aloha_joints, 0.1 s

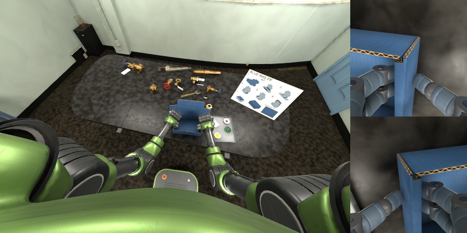R joints -11 6 82 -27 -85 -75, 522 -155 792, 14 24 -96, -3 97 24, 10, tips 0 -14 145, 12 13 147, -12 13 146. L joints -22 10 77 -27 -89 -66, 522 73 792, 14 -25 -96, 4 97 -24, 10, tips 0 13 145, 12 -14 146, -12 -13 146. Torso joints 706. Base. Camera 100 8 1695, 50 6 -87, 13 -99 0
[-0.377, 0.166, 1.337, -0.468, -1.551, -1.143, 0.08, 0.000, 0.013, 0.145, 0.012, -0.014, 0.146, -0.012, -0.013, 0.146, -0.195, 0.098, 1.425, -0.475, -1.488, -1.308, 0.08, 0.000, -0.014, 0.145, 0.012, 0.013, 0.147, -0.012, 0.013, 0.146, 0.706, 0.000, 0.000, 0.000]

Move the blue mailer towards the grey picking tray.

[-0.377, 0.166, 1.339, -0.468, -1.551, -1.143, 0.22, 0.000, 0.025, 0.145, 0.012, -0.023, 0.146, -0.012, -0.023, 0.146, -0.196, 0.097, 1.426, -0.474, -1.488, -1.308, 0.26, 0.000, -0.030, 0.145, 0.012, 0.028, 0.146, -0.012, 0.026, 0.146, 0.706, 0.000, 0.000, 0.000]
